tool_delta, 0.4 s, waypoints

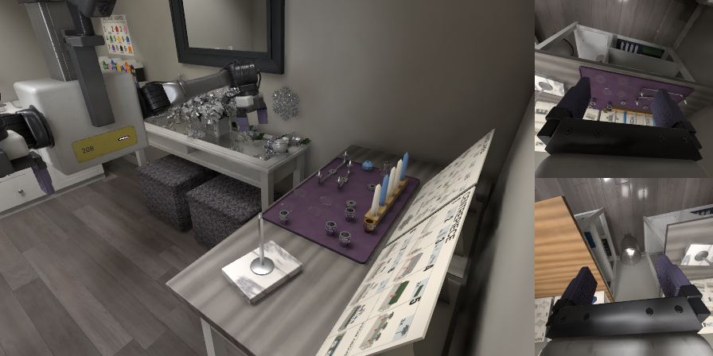R -434 261 417, 0 100 0, 62 0 79, 94. L -55 347 1030, 12 99 -11, 59 2 81, 94. Base. Camera 593, -1 48 88, 100 2 0

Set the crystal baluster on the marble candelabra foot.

R500500500 L407539495496451498500
